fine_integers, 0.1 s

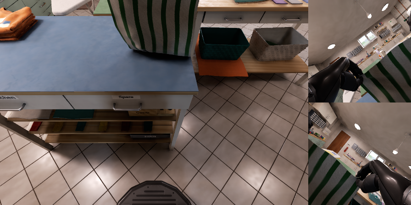R 648 -125 1219, 66 14 -74, 72 15 68, 0, tips 15 44 122, 21 57 125, 4 54 124, -13 52 122, -27 53 109. L 649 143 1219, 66 -14 -74, -72 15 -68, 0, tips 14 -43 122, 21 -55 125, 4 -56 124, -12 -52 122, -27 -54 109. Base. Head 0 49. Camera 121 0 1306, 58 0 -82, 0 -100 0
64796,-12534,121947,16132,19926,7746,0,1493,4401,12235,2142,5698,12539,429,5421,12382,-1260,5150,12165,-2748,5308,10943,64892,14311,121922,-16161,19927,-7811,0,1433,-4348,12188,2116,-5496,12485,386,-5577,12446,-1234,-5212,12183,-2742,-5391,10909,0,0,0,-13,8499

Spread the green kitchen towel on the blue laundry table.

65755,-12731,124753,16006,19743,8008,0,1675,5092,11977,2071,5003,12299,462,5399,12381,-1261,5144,12166,-2708,5374,10941,65761,14004,124738,-15924,19691,-8033,0,1606,-4875,11972,2064,-4945,12287,394,-5461,12403,-1235,-5206,12184,-2704,-5454,10908,7,-3,1,-17,8498
